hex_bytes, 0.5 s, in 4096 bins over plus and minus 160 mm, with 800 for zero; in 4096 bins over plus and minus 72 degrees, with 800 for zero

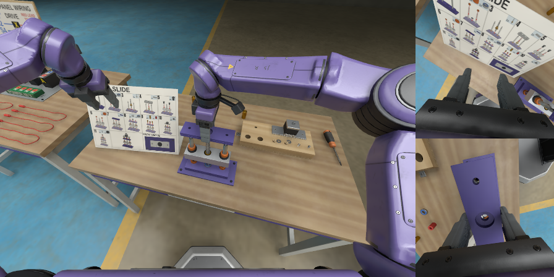R 1 396 362, 0 100 0, -25 0 -97, 56. L -331 322 418, -6 94 34, 98 0 18, 51. Base. Head 0 50. Camera 636, 0 77 64, 100 0 0

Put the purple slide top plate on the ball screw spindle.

7FC7FF889800800800832800800800800800800761800800800800800
